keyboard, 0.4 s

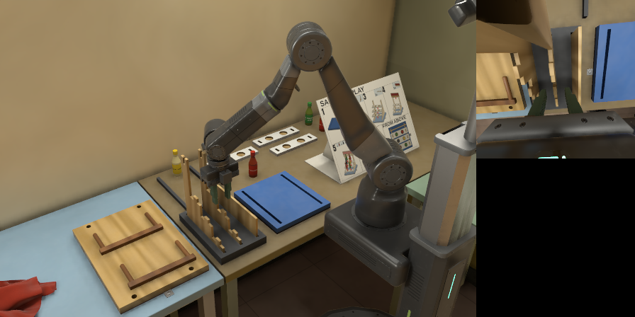R -77 881 1197, 1 100 0, 83 -1 56, 36. Base. Camera 1844, -1 53 85, 100 3 0

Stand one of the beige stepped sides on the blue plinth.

> a2 f12 s2
